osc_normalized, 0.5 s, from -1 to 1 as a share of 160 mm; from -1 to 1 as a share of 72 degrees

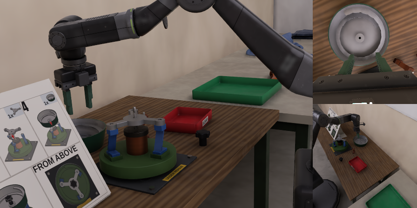R 770 -1 130, 6 -12 -99, -52 -85 7, 54. Base. Camera 174 1063 465, 31 -91 -27, -95 -31 -6

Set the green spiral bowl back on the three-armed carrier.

[0.225, -0.067, -0.302, 0.080, 0.041, 0.026, 0.01, 0.000, 0.000, 0.000]
